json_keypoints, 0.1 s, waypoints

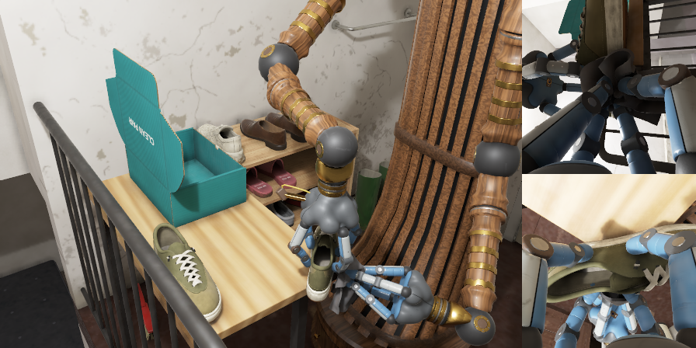R 555 205 65, 0 -2 -100, -99 12 0, 61, tips 0 -42 176, 49 -6 176, -1 38 174, -38 7 176. L 505 256 21, 62 -75 22, -36 -52 -77, 19, tips 0 30 172, 15 12 185, 2 -8 183, -13 7 185. Base. Camera 1120 840 777, -45 -73 -51, -85 52 1
{"right": {"points": [554.7, 206.8, 185.2, 595.0, 199.9, 65.4, 514.6, 209.7, 65.2], "thumb": [0.0, -42.3, 176.1], "index": [49.2, -5.6, 176.5], "middle": [-0.6, 38.3, 173.6], "ring": [-38.4, 7.1, 175.6]}, "left": {"points": [430.3, 345.8, -6.0, 498.0, 245.4, 5.5, 512.0, 265.9, 35.7], "thumb": [0.0, 30.2, 172.3], "index": [14.7, 12.3, 184.8], "middle": [2.1, -8.4, 183.0], "ring": [-12.8, 7.5, 184.6]}, "base": [0.0, 0.0, 0.000]}

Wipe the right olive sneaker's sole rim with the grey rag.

{"right": {"points": [555.0, 206.7, 185.8, 586.3, 200.3, 65.8, 523.2, 213.4, 65.9], "thumb": [0.0, -27.9, 171.1], "index": [24.4, 0.5, 169.1], "middle": [0.2, 25.8, 169.7], "ring": [-17.7, -0.4, 167.7]}, "left": {"points": [402.5, 321.7, -6.3, 471.5, 224.3, 11.5, 480.4, 237.4, 30.6], "thumb": [0.0, 20.3, 167.2], "index": [-42.8, -0.2, 144.0], "middle": [0.0, 42.4, 145.0], "ring": [43.5, -0.3, 143.3]}, "base": [0.0, 0.0, -0.001]}
